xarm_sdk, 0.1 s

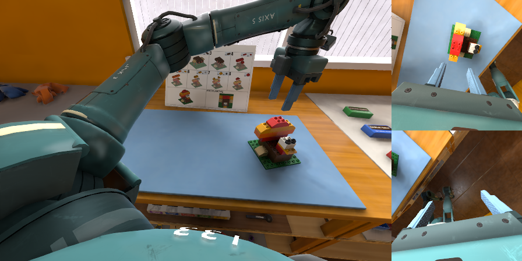R 359 -319 301, 0 0 -100, 0 -100 0, 110. L 523 90 211, 1 0 -100, -65 -76 -1, 50. Base. Head 38 41. Camera 96 51 417, 59 46 -66, 61 -79 0
right.set_servo_cartesian([358.9, -319.3, 300.5, -179.9, 0.0, 0.0])
right.set_gripper_position(850)
left.set_servo_cartesian([522.7, 89.9, 211.4, -179.7, -0.1, -40.8])
left.set_gripper_position(389)
base.move(0.0, 0.0, 0.0)
head.move(37.8, 41.2)

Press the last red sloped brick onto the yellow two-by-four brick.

right.set_servo_cartesian([358.9, -319.2, 300.3, -180.0, 0.0, 0.0])
left.set_servo_cartesian([485.0, 101.0, 218.4, -179.8, 0.2, -40.8])
base.move(-0.1, 0.0, 0.0)
